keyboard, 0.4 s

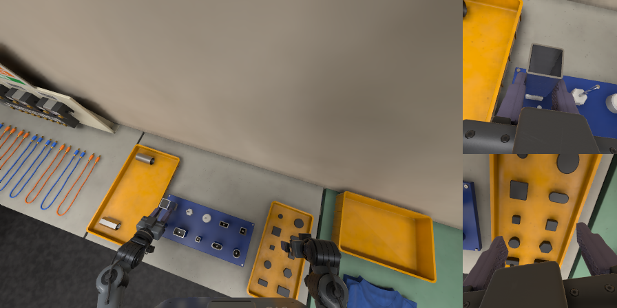R 249 768 -76, 0 100 0, 100 0 0, 94. L -291 825 58, 25 61 75, 95 0 -31, 37. Base. Head 0 69. Camera 941, 0 93 36, 100 0 0

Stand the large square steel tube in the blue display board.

L> f22 x37
